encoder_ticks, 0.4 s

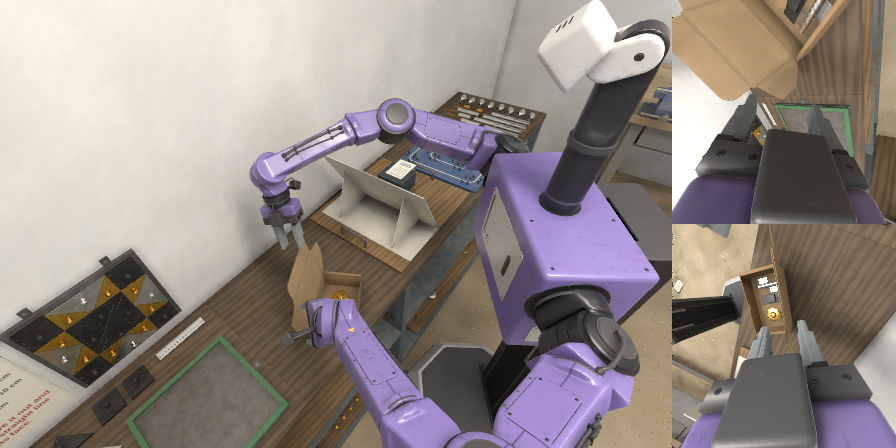R joints 111 14 54 53 -6 -97 -28, 613 -97 285, -16 28 -95, 98 -9 -19, 39. L joints 114 47 55 114 -90 -41 -76, 547 104 220, 44 -39 -81, -22 83 -52, 73. Torso joints 820. Base. Camera 386 493 976, 12 -69 -72, -99 -8 -9
3313,2211,2663,2651,1975,942,1734,39,3347,2579,2672,3340,1028,1580,1179,73,820,0,0,2048

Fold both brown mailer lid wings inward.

3312,2211,2662,2652,1974,944,1734,39,3268,2511,2732,3210,1205,1536,638,73,821,0,0,2048
